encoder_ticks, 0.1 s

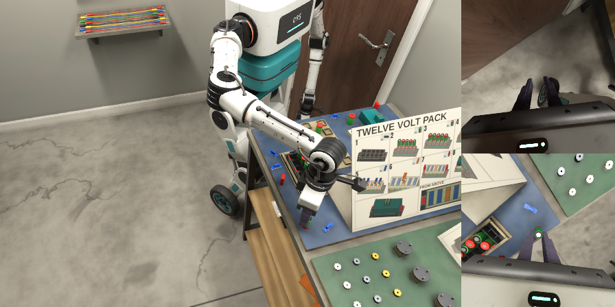R joints 98 53 -104 58 97 -86 -8, 550 -480 919, 0 -1 -100, 21 -98 1, 21. L joints -1 37 -75 57 -159 23 -87, 110 331 369, 0 0 -100, 57 -82 0, 30. Torso joints 348. Base. Camera 689 -947 1672, -45 50 -74, 74 67 0
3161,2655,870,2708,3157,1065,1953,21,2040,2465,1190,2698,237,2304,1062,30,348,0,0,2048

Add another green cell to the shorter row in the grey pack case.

3203,2671,885,2753,3149,1016,1984,0,2039,2465,1190,2698,236,2304,1063,30,348,0,0,2048
